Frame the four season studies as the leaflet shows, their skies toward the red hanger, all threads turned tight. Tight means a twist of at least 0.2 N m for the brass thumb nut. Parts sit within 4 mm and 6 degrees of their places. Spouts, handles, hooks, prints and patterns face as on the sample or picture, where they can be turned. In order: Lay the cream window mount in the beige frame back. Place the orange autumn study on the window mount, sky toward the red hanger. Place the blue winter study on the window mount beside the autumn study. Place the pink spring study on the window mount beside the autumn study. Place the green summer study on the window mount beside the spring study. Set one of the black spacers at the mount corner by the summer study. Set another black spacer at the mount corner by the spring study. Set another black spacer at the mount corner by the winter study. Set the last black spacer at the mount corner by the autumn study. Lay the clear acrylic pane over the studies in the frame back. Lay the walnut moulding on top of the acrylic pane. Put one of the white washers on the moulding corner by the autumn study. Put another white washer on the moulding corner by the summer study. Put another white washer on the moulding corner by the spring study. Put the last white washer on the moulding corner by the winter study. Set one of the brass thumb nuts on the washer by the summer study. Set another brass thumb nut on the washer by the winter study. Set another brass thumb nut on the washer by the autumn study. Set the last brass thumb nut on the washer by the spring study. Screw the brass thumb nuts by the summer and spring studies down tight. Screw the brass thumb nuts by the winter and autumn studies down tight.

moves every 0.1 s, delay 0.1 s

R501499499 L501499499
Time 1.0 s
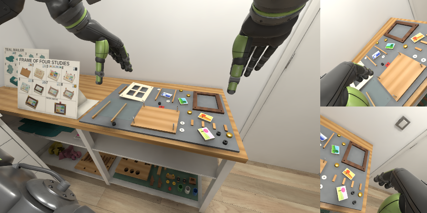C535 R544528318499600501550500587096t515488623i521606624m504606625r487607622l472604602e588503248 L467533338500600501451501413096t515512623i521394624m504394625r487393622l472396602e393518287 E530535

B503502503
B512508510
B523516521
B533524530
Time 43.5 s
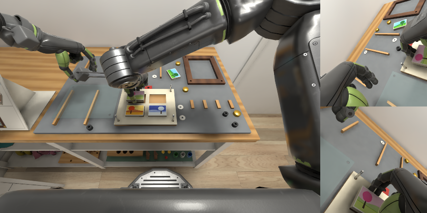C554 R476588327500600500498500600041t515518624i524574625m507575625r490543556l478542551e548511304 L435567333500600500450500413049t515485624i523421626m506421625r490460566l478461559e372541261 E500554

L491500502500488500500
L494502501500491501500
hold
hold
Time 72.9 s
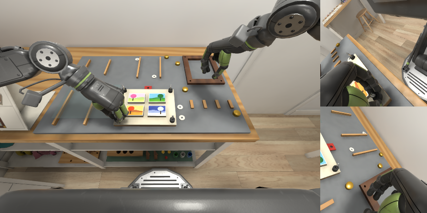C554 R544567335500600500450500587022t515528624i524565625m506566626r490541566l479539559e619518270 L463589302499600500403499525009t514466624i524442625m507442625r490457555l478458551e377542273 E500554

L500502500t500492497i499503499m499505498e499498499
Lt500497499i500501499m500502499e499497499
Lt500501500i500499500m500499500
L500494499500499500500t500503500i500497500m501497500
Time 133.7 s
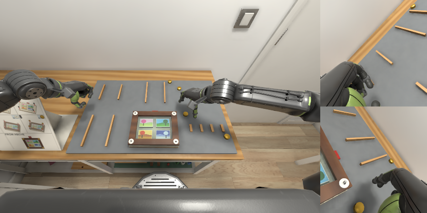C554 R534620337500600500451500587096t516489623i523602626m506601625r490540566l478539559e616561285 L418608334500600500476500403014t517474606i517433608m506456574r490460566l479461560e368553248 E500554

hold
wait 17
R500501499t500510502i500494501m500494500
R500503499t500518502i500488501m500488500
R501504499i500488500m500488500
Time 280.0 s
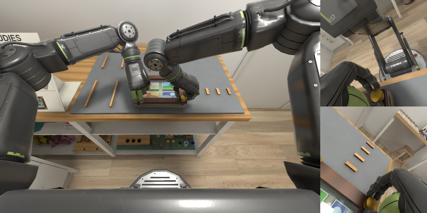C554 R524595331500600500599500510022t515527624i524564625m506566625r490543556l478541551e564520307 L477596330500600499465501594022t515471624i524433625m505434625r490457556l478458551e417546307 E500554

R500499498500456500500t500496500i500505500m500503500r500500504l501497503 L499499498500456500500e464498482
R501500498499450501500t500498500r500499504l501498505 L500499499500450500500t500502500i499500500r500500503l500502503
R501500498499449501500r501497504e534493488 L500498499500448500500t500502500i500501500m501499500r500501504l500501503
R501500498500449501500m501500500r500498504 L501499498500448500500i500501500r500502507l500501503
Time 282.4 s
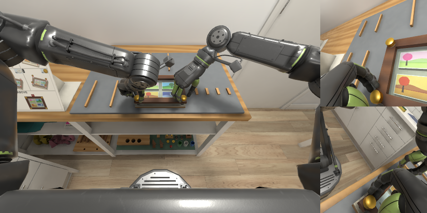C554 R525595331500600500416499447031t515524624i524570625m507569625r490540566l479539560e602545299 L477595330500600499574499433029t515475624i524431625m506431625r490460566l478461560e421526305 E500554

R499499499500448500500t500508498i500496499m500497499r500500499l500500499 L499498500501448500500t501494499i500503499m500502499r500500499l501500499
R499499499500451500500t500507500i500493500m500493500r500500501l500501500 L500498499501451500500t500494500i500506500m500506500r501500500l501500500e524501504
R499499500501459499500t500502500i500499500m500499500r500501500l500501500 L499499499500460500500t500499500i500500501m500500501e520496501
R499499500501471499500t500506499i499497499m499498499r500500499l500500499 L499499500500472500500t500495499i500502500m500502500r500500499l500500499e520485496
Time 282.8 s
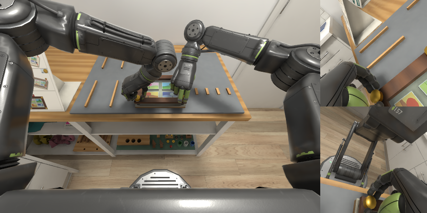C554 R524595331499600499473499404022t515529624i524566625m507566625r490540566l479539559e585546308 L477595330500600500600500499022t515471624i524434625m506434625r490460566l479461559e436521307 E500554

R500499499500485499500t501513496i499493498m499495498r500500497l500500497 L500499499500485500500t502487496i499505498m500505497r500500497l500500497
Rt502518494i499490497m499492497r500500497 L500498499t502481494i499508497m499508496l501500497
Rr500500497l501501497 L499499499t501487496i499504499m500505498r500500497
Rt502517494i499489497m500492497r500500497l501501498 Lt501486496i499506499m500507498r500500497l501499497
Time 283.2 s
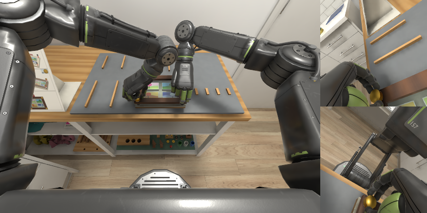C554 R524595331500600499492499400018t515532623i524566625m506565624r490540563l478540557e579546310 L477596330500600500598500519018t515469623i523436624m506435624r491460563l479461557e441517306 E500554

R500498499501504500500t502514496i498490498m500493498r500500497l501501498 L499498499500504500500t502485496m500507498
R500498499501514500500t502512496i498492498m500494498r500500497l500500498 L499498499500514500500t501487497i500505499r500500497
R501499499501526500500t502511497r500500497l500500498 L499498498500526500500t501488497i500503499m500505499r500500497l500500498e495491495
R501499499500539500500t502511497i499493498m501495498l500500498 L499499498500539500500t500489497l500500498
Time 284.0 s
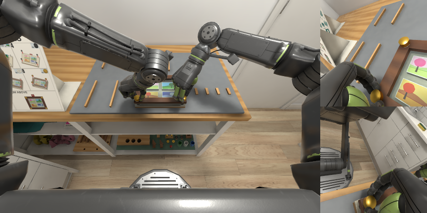C554 R525594331501600500421500438019t515531623i524565625m507565624r490541557l478541552e595545303 L477595330500600500579500439019t516470624i523436624m506436625r490459558l479460552e433513303 E500554

R500500498501552500500e533491473 L498499499500551500500r500499499l500499499
R499500499500550500500r499502499l500500499 L498499499500550500500t498491498i500503500m500503499r500499499
R499500499501548500500e518479479 L498500499500548499500r500499499
R499500498501543500500 L498500499500543499500r500499499
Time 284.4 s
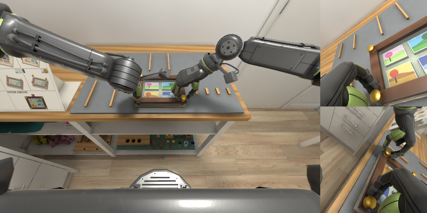C554 R525595331501600500400501500019t515531624i524565625m506565624r490542556l478542551e610542292 L477595330499600499526500403019t516470624i523436625m506435625r490458557l478459551e415514298 E500554

R499499498501538500500e505478489 L498499499500538499500e464509481
R499500499500536500500 L498500500500536499500t498490497i500505499m500506498r500499500
R499500499500535500500e498493500 L498500500500536499500e475506483
R499500499500536500500 L498500500499536499500
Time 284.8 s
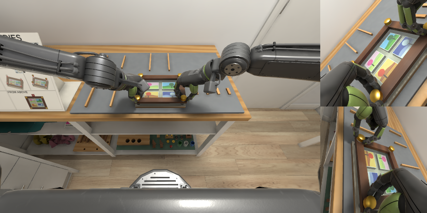C554 R525594331501600500420500560019t515530624i523565625m506564624r490543556l478542551e613533287 L477595330499600500462500408018t516469624i524436625m507435625r490457556l478458551e400518290 E500554

R499499499500535500500 L498500500499535499500
R499499500501534500500 L499499501500533499500
R499500500501532500500 L499499501501531499500e488520499
R499499500500531499500t503510497i499496499 L500499501501531499500e485536503
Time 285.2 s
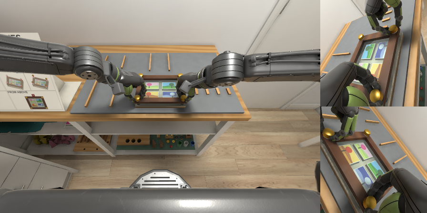C554 R525595331500600500459499591019t515530624i523565625m506564624r490543556l478542551e610532290 L476595330499600500422499437018t515469624i524436625m507435625r490457556l478458551e394519286 E500554

R499499500500533499500 L500499501500533499500e488545507
R499499500500537499500 L500499501499536499500e496549512
R499499500500540500500 L500499501499539499500e504544515
R499499501500545499500 L500499501499545499500
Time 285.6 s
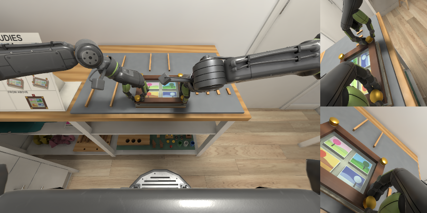C554 R525595331500600500508500600020t515530624i523565625m506564624r490543556l478542551e600529298 L476596330499600500402499482018t515469624i524437625m507435625r490457556l478458551e390536289 E500554

R500499501500550499500 L501499501500550499500
R500499501500552499500e452490517 L501499501500552499500
R500499501500552499500e450474508 L502499501499552499500
R500498501501552499500e452470502 L502499500499552499500
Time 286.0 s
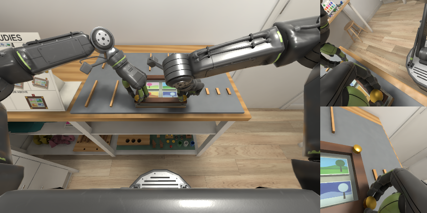C554 R525595331499600500565501576020t514529624i523564625m506564624r490543556l478542551e582527306 L476596331499600501410499544018t515469624i524436625m507435625r490457556l478458551e399546298 E500554

R500498501501549499500t502508498i500498499m500499499e462484502 L502498500499549499500t499493498i499503499m500504499
R500498500500541499500t501502500i500499500m500499500 L502498500499541500500t500498500i500501500m500501500
R500498499499526500500t500498500i500501500m500501500 L502499499499526501500t500502500i500498500m500499500
R501498499499502500500t501496500i500503500m500502500 L501499498500501500500t500504500i500496500m500497500e502497501
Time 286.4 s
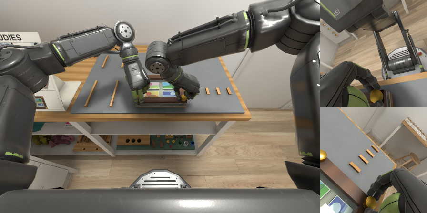C554 R524595331500600501599499513021t514529624i523565625m506565625r490543556l478542551e566519307 L477595331500600500464500593020t516470624i524436625m507435625r490457556l478458551e415548307 E500554

R500499498499479500500 L501499498500478500500m500496500
R500499497499462501500i500501500e516492494 L499498498500461501500m500497500
R500499498499453501500m500501500r500499501l500499501 L499499498500453501500t500502500i500498500r500501502l500500502
R501499498500450500500t500499500i500501500m500502500r500499502 L500499499501449500500r500502506l500501503
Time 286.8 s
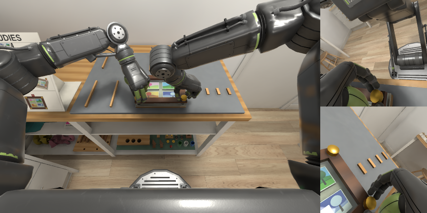C554 R525595331500600500588500548026t514526624i523567625m506567625r490543556l478542551e569518306 L476596330499600500432500574027t515473624i524432625m507431625r490457556l478458551e410547304 E500554

R501500498500449501500r500498506l500499504e537496486 L501499499501448500500t500502501r500501505l501503504e462494473
R501500498499449501500i500502501r500499504l501498505 L500499499500448500500r500501503l501502505
R501499498499451500500t501499501m500501501r501497504l501499506 L500499498500450500500r500500502l500500503e473486475
R501499499500455500500r500499505 L501499498500455499500r500500502l500500503e481478479
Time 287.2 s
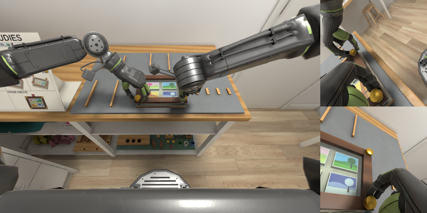C554 R525595331500600500532500595029t514525624i523569625m506569625r490541561l478540555e585517301 L476596331499600500400499507029t515475625i524431625m507431625r490459562l479461556e394545294 E500554

R501499499500460501500l501500503 L501498498500460499500
R501500499500463501500e534509481 L501498499500462500500r500500502l501501502
R501500499499464501500 L501499499500464500500r500500502
R501499500500464501500r500500501l500500501e523505482 L501499499500464500500l500500501e501497500
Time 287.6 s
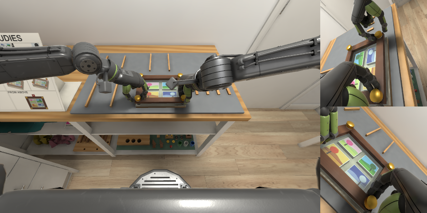C554 R525595331500600500473500596030t515524625i523569626m506569626r490540565l479539559e601520293 L476596330500600500413500450029t515475625i524431625m507431625r490459564l479461559e388536287 E500554

R501499500500466501500 L500499499500465500500r500501501
R500499499500468500500e510499490 L500499500500467501500r500501501
R500499499500469500500 L500499500500468501500
R500499500500469501500e510516498 L501499499501468500500
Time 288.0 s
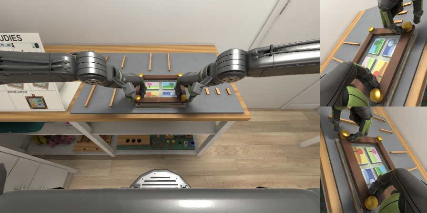C554 R525595331500600500431500572030t515524625i523569626m506569626r490540566l478539560e608521287 L476596330500600500447499415029t515475625i524431625m507431625r490460566l479461559e390534288 E500554

R500499500500468501500e511533503 L501499499501468500500
R500499499500467500500e510540506 L501499499500468500500
R500499499500465500500e504543510 L501499499500466501500
R500499499500460500500e495540515 L500499499500460501500
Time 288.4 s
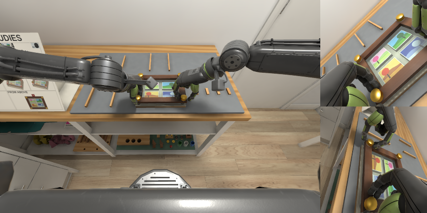C554 R525595331500600500406500533030t515524625i523569626m506569626r490540566l478539560e612532288 L476596330500600500492500400029t515475625i524431625m507431625r490460566l479461559e398532295 E500554

R500499500500454500500 L500499500500454501500
R499499500500450501500 L500499500500450500500
R499499500500448501500 L500499499500449500500e548487516
R499499499500448500500 L500500499500449501500e551468507
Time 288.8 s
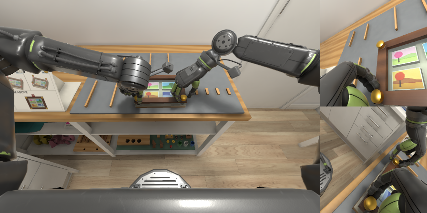C554 R525595331500600500406500466030t515524625i523569626m506569626r490540566l478539560e606545295 L477596330501600500557500418029t515475625i524431625m507431625r490460566l479461559e414531304 E500554

R499498499500449500500t500502500i500499500m500499500 L499498500500448501500t500498500e548468502
R499499499500448500500t500507499i500496499m500497499r500501499l501500499 L500498500500448500500t500494499i499502500m499502500
R499499500500450500500t500506500i500494500m500495500r500501500l501500500e458498520 L500499500500450500500t500494500i500504500m500505500e526500504
R499499500500458499500t500505500m500495500 L499500499500458500500t500495500i500510500m500505500e521498502
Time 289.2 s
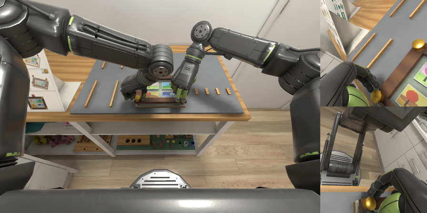C554 R525595331499600500447500415027t515526625i523568626m506568625r490540566l479539560e590548306 L477596330500600500596500470027t515474625i524431625m507431625r490460566l479461559e433521307 E500554

R499498499500469499500t499499500i500496500m500495500r500500501 L499498499500469501500t500501500i500505500m500505500e522483495
R500498499501483499500i500500499m500495500 L499499499500483500500m500505500e517483494
R500499499501494499500t500506498i500496499m500498499 Li499499500m500505500
Rt501511497i499494498m500497498r500500497l500500498 Lt501492498i500504499m500501499
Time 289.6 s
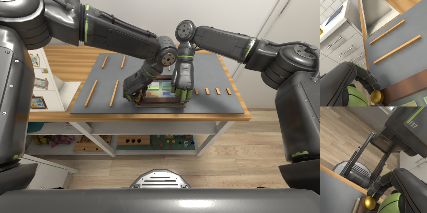C554 R525595331500600500492500400022t515527625i524565625m506563626r490540566l479539560e580546310 L477596330500600500598500518021t514473625i524437626m506437626r490460566l479461559e442516306 E500554

R500500500500500500500t501513497i499493499m500496498 L500499500500500500500t501488497i499506498m500502498r500500497l501500498
Rt500510498i499495499r500500497l501500497 Lt500491499i500505499m500501499
Rt500509498r500500497l501500497 Lt501492499m500502499l501500497
R500499499500502500500t501508498i499494498m500496498r500500497 L499498499500502500500t501491498i499506499m499504498r500500497
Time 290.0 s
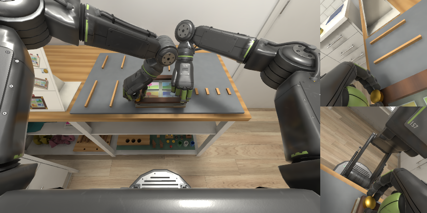C554 R525595331500600500492500400019t515529624i524564626m506563625r490540563l479539557e579546310 L477596330500600500598500518019t514471624i524437626m507437625r491460563l479461558e442516306 E500554

R500499499501509500500t501507498m500497498r500500497l500500498 L499499499500508500500l500500497
R500499499501518500500i499495499r500500497l500500498 L500499499500516500500t501492498i499505499m500503499r500500497
R501499499500528500500t501507499m500497499l500500498 L500499499500524500500r500500497l500500498
R501499499500536500500r500501498l500501498e526501490 L500499499500530500500m500502499r499499498l500499498
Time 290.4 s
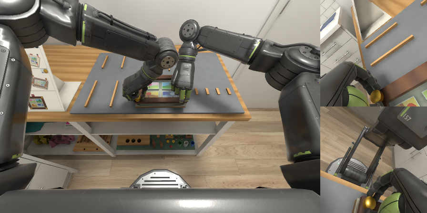C554 R525595331500600500474500404020t514529624i524564626m507563625r490540560l479540554e582547309 L477596330500600500600500502019t514471625i524437626m506437625r491460560l479461555e441515305 E500554

R500500499500539500500t502507499 L500499499500533499500t500493498
R500500499501538500500t503508498 L500499498500532499500l500499499
R500500499500532500500t504509498m499496499r500501499l500501499e526498485 L499499498500527500500r500498499l500499500
R500500499500524500500i499495498 L499499498500520500500e485505500
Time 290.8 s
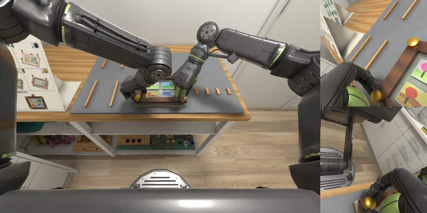C554 R525595332500600500427500432020t513529624i524563626m507564625r490541558l479541553e595547304 L477596330500600500590500457019t515471624i524437626m506437625r490459559l478460553e436513303 E500554

R500499499500513500500r500501498l500501499 L499499499500511500500t498492498i499506498l500499500
Rl500501499 L500499499500504500500t498491498i499507498l500499499
R499499499500501500500 Lt498491498m500503499r500499499
Rr499501499 Lr500499498l500500499
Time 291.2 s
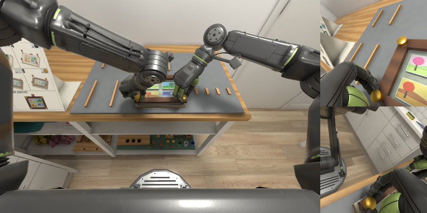C554 R525595331500600500417500444019t514529624i524563625m506564625r490542556l478542551e600546301 L477596330500600500583500444019t515471624i524437626m506437625r490458558l478458553e432514303 E500554

Ll500500499
hold
hold
R500500499
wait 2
R500500499501508500500 L499499499500510499500
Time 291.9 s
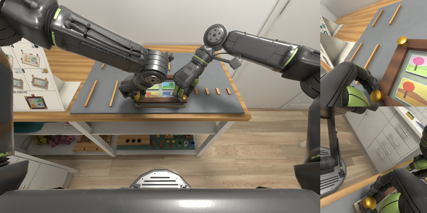C554 R525595331500600500417500445019t514529624i523563625m506564625r490542556l478542551e600546300 L477596330500600500583500444019t515470624i524437626m506437625r490457556l478458551e432514303 E500554

R500500499501516500500 L499499499500519499500t497492498
R499500498500519500500 L499498498500523500500
R499500499500517500500 L499498498500522500500
R500500499500511500500t505509498r500501500 L500499499500514500500
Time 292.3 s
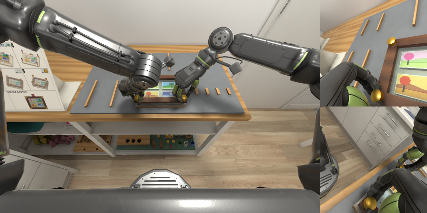C554 R525595331500600500407500464019t513529624i523563625m506564625r490542556l478542551e604546298 L477596330500600500566500425018t514470624i524436626m506438625r490457556l478458551e428513302 E500554

L500498499500505500500
hold
hold
L500499499500504500500
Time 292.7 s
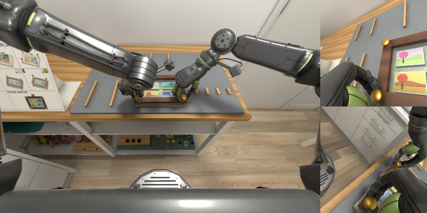C554 R525595331500600500405500470019t514529624i523563625m506564625r490543556l478542551e606546296 L477596330500600500559500420018t514470624i524437626m506438625r490457556l478458551e425513301 E500554

L500498499500509500500
L499498499500511499500
L499499499500509499500
L500498499500506500500
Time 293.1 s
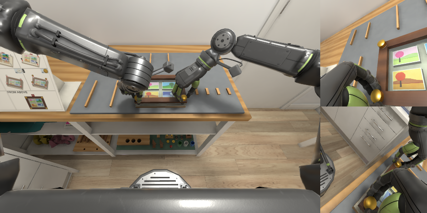C554 R525595331500600500405500470019t514529624i523563625m506563625r490543556l478542551e606546296 L477596330500600500551500414018t513470624i524437626m506438625r490457556l478458551e422513300 E500554

hold
hold
L500498499500508500500
L500498499500515500500
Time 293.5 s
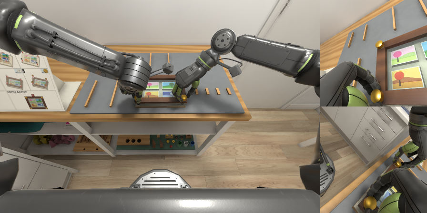C554 R525595331500600500405500470019t514529624i523563625m506563625r490543556l478542551e606546296 L477596330500600500546500411018t513470624i524437626m506438625r490457556l478458551e421513300 E500554

L500498498500511500500
L500498498500504500500
Lt499492498i499508498m501501500
hold
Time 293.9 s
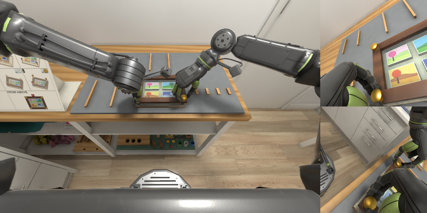C554 R525595331500600500405500469019t514529624i523563625m506563625r490543556l478542551e606546296 L477595330499600500534500406018t513470624i524436626m506438625r490457556l478458551e417514298 E500554

Rt504507498m500497499 Lt499494498i499506498
Rt501502500i500499500m500499500 L501499499t500498499i499502499m500501499
Rt500499500i500501500m500501500 Lt500501500i500499500m499499500
Rt500497500i500503500m500503500 Lt500503500i500497500m499497500
Rt500496500i500505500m500505500 Lt500505500i500495500m500495500
Lt501506500i499494499m501494500r500502503l501502502
Ri500502500m500503500r500499502l500499501 Lt501503500i499496499m501495500r500503504l500501503
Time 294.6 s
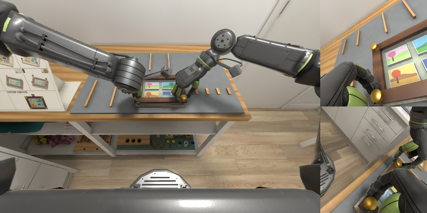C554 R525595331500600500405500469025t514526625i524566625m506566625r490543556l478542551e606546296 L477595330500600500534500406024t513473624i525433626m505434625r490457556l478458551e417514299 E500554

Rt501499500i500501500r500498503l500498503 Lt501501500i499499499m501498500r500502506l501502506
Rr500497505l501498505 Li500501500
Rm501500500r500499506l501499503 Lm500501500r500500503l500500503
Rr500500504l501498503 L499499499500502500500r500500502l500500502e499497498
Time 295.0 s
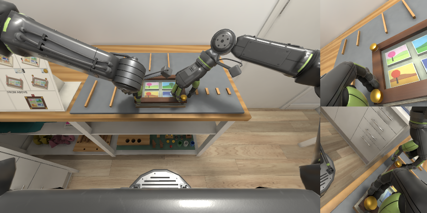C554 R525595331500600500405500470030t514524625i524569625m506569626r490541559l478540554e606546296 L477595330500600500534500406031t514476624i524430625m507430625r490460562l478461557e417514299 E500554

Rr500501504l501499503 L499499499500512499500r500500502e489499494
Rr500500502 L499499499500524499500r500500502
R499498499500499500500r500500502 L498499499500537499500r500500502l501500501
Rl500500502 L498499499500547499500e458509478
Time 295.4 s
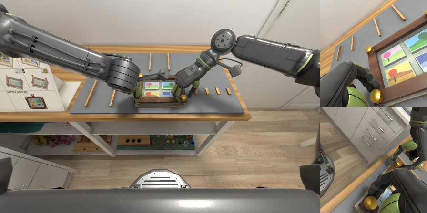C554 R525595331500600500405500470030t515524625i524569625m507569626r490541564l479539558e605546296 L477595330500600500516500401030t514476624i524431625m506431625r490460564l478461559e412514296 E500554

Rr500499501 L499499499500549499500
Rl500500501 L499499499500547499500e472505480
L499499499500541499500
L500498499500534499500
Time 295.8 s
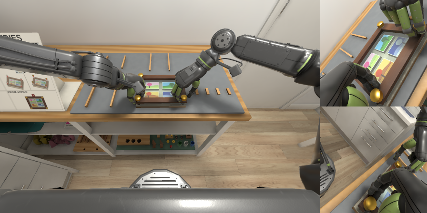C554 R525595331500600500405500469030t515524625i524569625m507569626r490540566l479539560e606546296 L477596330500600499450499414031t514476624i524430625m506431625r490460566l479461559e398517288 E500554

L501499500500530500500e491511498
R500500499 L501498501501529500500e488525502
L500499500500530499500
R500501499 L499500499500527499500
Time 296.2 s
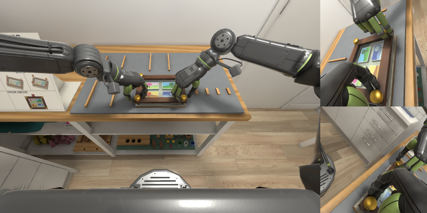C554 R525595332500600500405500469030t515524625i524569625m507569626r490540566l479539560e606546297 L477595330500600500416499446030t514476624i524431625m506431625r490460566l479461559e393522286 E500554

R500503499 L500502498500517500500
R500503499 L500504498
R501502499m500501500 L500503499
Ri500501500 L500503499500500500500
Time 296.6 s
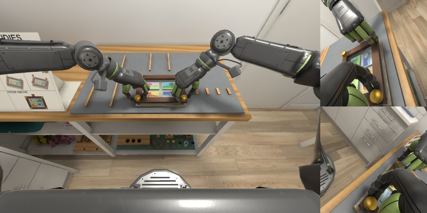C554 R525596331499600500405500469029t515524625i524569625m507568625r490540566l479539560e606547296 L477596330500600500405500469030t514476624i524431625m506431625r490460566l479461559e391529287 E500554

hold
hold
R501500500t500502500i500499501m500500501 L499500498t501498500i500501500m500500501
R501498500t501507499i500498500m500498500l500500499 L499498498t501493499i500502500m500502500
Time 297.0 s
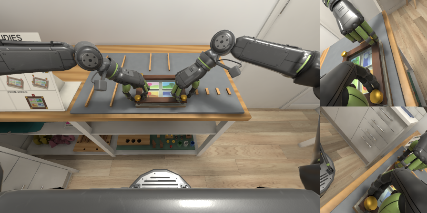C554 R525596332499600500405499469030t515524625i524569625m507569625r490540566l479539560e606547297 L477596331501600500405501469030t514476624i524432625m506432625r490460566l479461559e391530288 E500554

Rt501516496i499493499m499493498r500500498l500500498 Lt502485497i499507499m500507498r500500497l500500498
R501499499t502525492i499488497m499488496r500500497l501500497 Lt502483495i499507498m500509496
Rt502525490i499488496m499488495r500500497l501501497 Lt501488497i499506499m500507498r500500497l500500497
Rt503524491i499488496m500489496r500500497 Lt501487496i499506498m500507498r500500497
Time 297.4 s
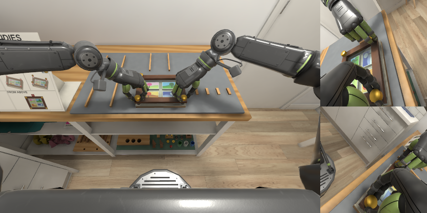C554 R526596332500600500405500469018t515532623i523565625m506565624r490540564l479539557e606547296 L476596330500600499405500469018t516469623i523436624m506435624r490460563l479461557e391530287 E500554

R501498498t503524491r500500497l501501498 L499498499t501487496l500500498
R502498498r500500497l500500498 L498498499t501485495i499507498m499508497r500499497l500499498
R503498498r500500497l500500498 L497498499t501484495i499508498m499509497l500499498
R504498498500501499500m500489496r500501497l500500498 L496498499t501484495i499509498l500499498
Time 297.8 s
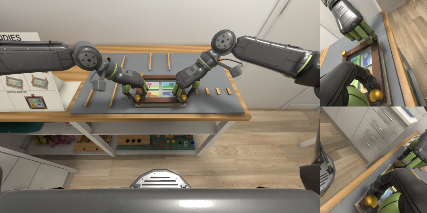C554 R526596332499600500405499469016t515533623i524565625m506564624r490540561l479540555e606547296 L476596330500600500405500469018t516468623i523436625m506435625r490460561l479460555e390530287 E500554

R504498498500506499500e504494496 L497498499500506500500t501483494i499510497m500511496r499499498l500499498
R503498498500513499500t503521491i497486496m500487495r500501498l500501498 L498498500500513500500
R503498498500521499500 L498498500500521501500t501483494i498513496m500513495e505510509
R503498499501526499500 L499498500500526501500t500482493r500499499
